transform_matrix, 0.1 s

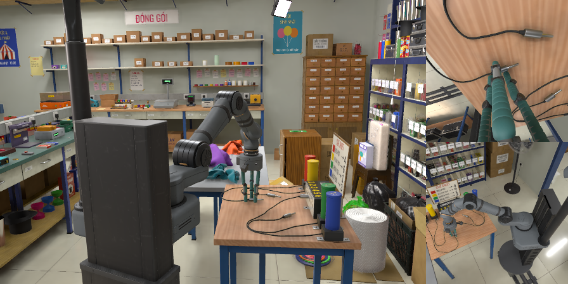R 646 -55 16, -1 0 -100, 72 -70 -1, 33. Base. Camera -798 -632 591, 87 46 -20, 46 -89 -2
matrix: 0.699 0.715 -0.009 0.646 0.715 -0.699 0.004 -0.055 -0.004 -0.009 -1.000 0.016; gripper: 0.033
base: 0.000 0.000 0.000

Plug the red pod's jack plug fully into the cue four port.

matrix: 0.698 0.716 -0.007 0.646 0.716 -0.698 0.003 -0.055 -0.003 -0.007 -1.000 0.013; gripper: 0.030
